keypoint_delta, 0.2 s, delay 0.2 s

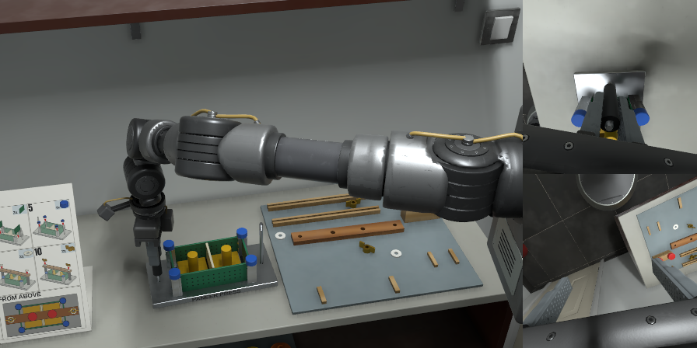R 604 615 1085, 0 100 0, -100 0 1, 110. L -229 975 1054, 0 100 0, 2 0 100, 19. Base. Camera 1066, 0 59 81, 100 1 0

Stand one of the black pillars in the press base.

R500500500 L500526500500499482501499519 B500500500
